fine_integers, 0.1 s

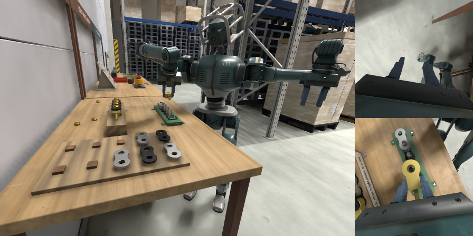R 397 -168 144, -39 -24 -89, -54 84 0, 31. L 302 448 164, 0 -1 -100, 20 -98 1, 48. Base. Camera 1123 205 307, -86 -38 -33, -41 91 4
39740,-16778,14446,7498,-25753,1759,3149,30190,44750,16422,31147,3169,-38,4821,0,0,0

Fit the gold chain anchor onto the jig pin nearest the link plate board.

40027,-15551,14247,9289,-25280,2294,30,30137,44776,16454,31142,3170,-38,4821,1,-21,5
